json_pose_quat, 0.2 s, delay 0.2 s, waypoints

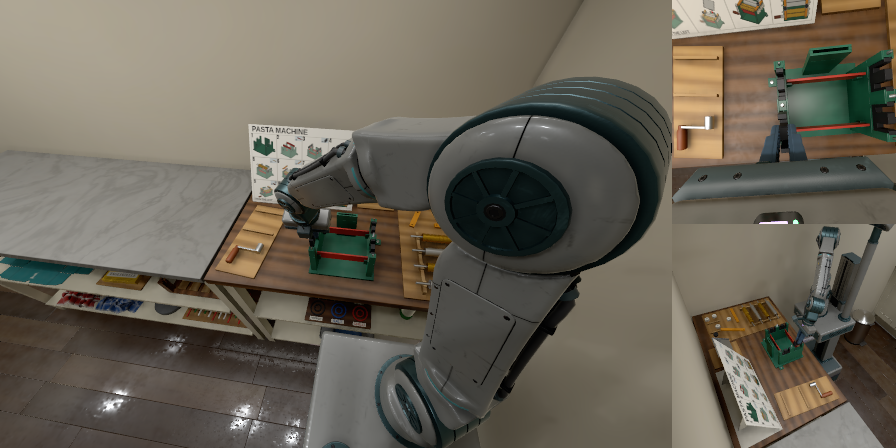R 386 284 159, 30 1 -95, 1 -100 -1, 11. Base. Camera 0 161 656, 65 9 -75, 14 -99 0
{"arm": {"position": [0.386, 0.284, 0.159], "rotation": [0.005, -0.988, -0.003, -0.154], "gripper": 0.011}, "base": [0.000, 0.000, 0.000]}

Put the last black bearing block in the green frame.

{"arm": {"position": [0.385, 0.284, 0.148], "rotation": [0.006, -0.990, -0.003, -0.144], "gripper": 0.000}}
